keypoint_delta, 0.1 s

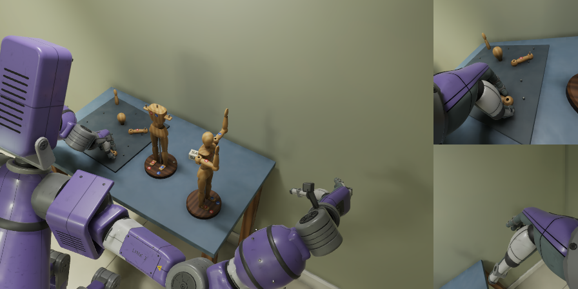R 289 735 589, -22 57 79, 96 0 27, 96, tips 15 -12 123, 21 106 124, 4 106 125, -13 107 122. L -320 1068 986, 30 95 3, 12 0 -99, 14, tips 15 -27 124, 16 -68 125, 6 -44 74, -10 -40 66. Base. Camera 1094, 4 71 70, 100 -6 0

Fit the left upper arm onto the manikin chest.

R500500500i500500500r500500500 L501501499500499507502499496t500496500i500504500m500500500r500500499 B500500500
